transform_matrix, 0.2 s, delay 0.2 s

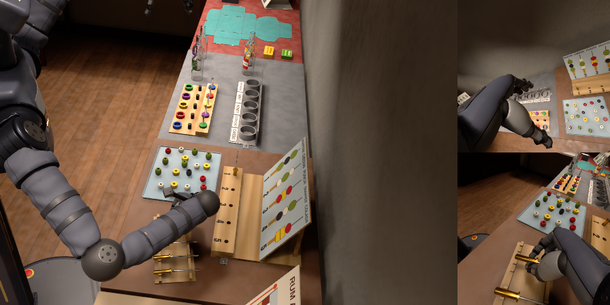R 430 -231 921, -42 9 -90, 28 96 -4, 0, tips 15 36 124, 16 58 125, 7 44 69, -10 41 61, -21 40 55. L 490 54 1453, 0 0 -100, -100 0 0, 96, tips 15 12 123, 21 -106 124, 4 -106 125, -13 -107 122, -28 -104 102. Base. Camera 195 -1145 1977, 31 71 -64, 94 -33 9
right matrix: -0.861 0.284 -0.422 0.430 0.273 0.958 0.087 -0.231 0.430 -0.040 -0.902 0.921; gripper: 0.000; thumb: 0.015 0.036 0.124; index: 0.016 0.058 0.125; middle: 0.007 0.044 0.069; ring: -0.010 0.041 0.061; little: -0.021 0.040 0.055
left matrix: 0.000 -1.000 0.000 0.490 -1.000 0.000 0.000 0.054 0.000 0.000 -1.000 1.453; gripper: 0.096; thumb: 0.015 0.012 0.123; index: 0.021 -0.106 0.124; middle: 0.004 -0.106 0.125; ring: -0.013 -0.107 0.122; little: -0.028 -0.104 0.102
base: 0.000 0.000 0.000

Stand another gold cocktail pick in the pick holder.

right matrix: -0.886 0.427 -0.182 0.510 0.435 0.900 -0.004 -0.197 0.162 -0.083 -0.983 0.936; thumb: 0.016 0.047 0.121; index: 0.018 0.048 0.122; middle: 0.007 0.044 0.064; ring: -0.010 0.041 0.057; little: -0.021 0.041 0.052
left matrix: 0.000 -1.000 -0.001 0.491 -1.000 0.000 -0.001 0.054 0.001 0.001 -1.000 1.453
